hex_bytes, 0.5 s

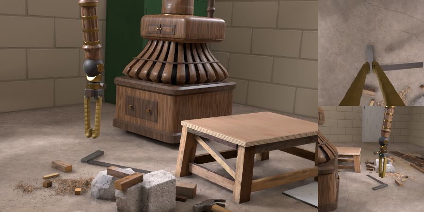R -294 511 1967, 0 100 0, 95 0 -30, 9. Camera 638, 1 18 98, 100 -5 0

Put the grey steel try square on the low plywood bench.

7E47EAA5F7E480488396F
